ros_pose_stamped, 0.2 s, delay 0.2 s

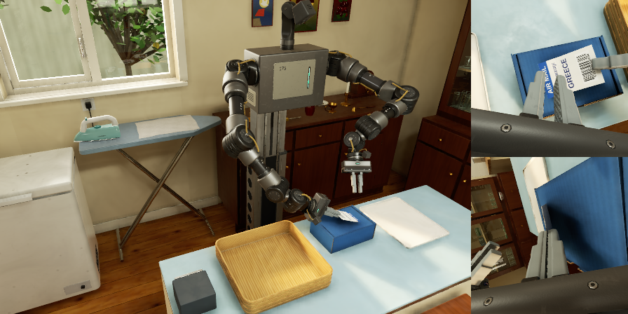R 584 -32 948, 17 88 -43, 2 -44 -90, 0. L 558 80 1020, 59 -26 -77, -40 -92 0, 12. Base. Camera 1467 -809 1795, -83 32 -47, 37 93 -1
right_pose: {position: {x: 0.5838, y: -0.0318, z: 0.9476}, orientation: {x: -0.846, y: 0.038, z: -0.078, w: 0.527}}
right_gripper: {position: 0.0002}
left_pose: {position: {x: 0.5582, y: 0.0805, z: 1.0196}, orientation: {x: 0.920, y: -0.194, z: 0.333, w: 0.069}}
left_gripper: {position: 0.0125}
base: {forward: 0.0000, left: 0.0000, turn_left: 0.000}

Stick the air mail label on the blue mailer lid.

right_pose: {position: {x: 0.5836, y: -0.0404, z: 0.9227}, orientation: {x: -0.846, y: 0.038, z: -0.079, w: 0.527}}
right_gripper: {position: 0.0142}
left_pose: {position: {x: 0.5584, y: 0.0807, z: 1.0193}, orientation: {x: 0.920, y: -0.194, z: 0.333, w: 0.069}}
base: {forward: 0.0001, left: 0.0000, turn_left: 0.000}
